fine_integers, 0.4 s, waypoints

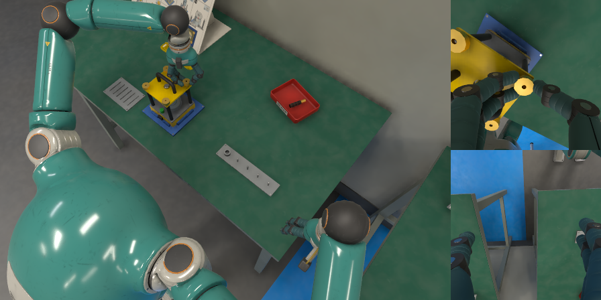R 322 -427 203, 1 1 -100, 0 100 1, 126, tips 0 -75 146, 12 74 147, -12 74 147. L 512 161 156, -1 0 -100, 52 -86 0, 15, tips 0 16 144, 12 -16 146, -12 -15 145. Base. Camera 97 -376 968, 33 31 -89, 65 -76 -2
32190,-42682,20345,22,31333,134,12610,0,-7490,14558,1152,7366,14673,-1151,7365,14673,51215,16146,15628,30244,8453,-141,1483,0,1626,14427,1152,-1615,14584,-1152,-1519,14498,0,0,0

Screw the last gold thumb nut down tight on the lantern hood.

32201,-42684,20339,21,31335,134,12610,0,-7487,14560,1152,7360,14675,-1151,7360,14675,51194,16139,15085,30241,8457,-141,45,0,436,13936,1152,-709,14257,-1152,-573,14142,1,1,-1
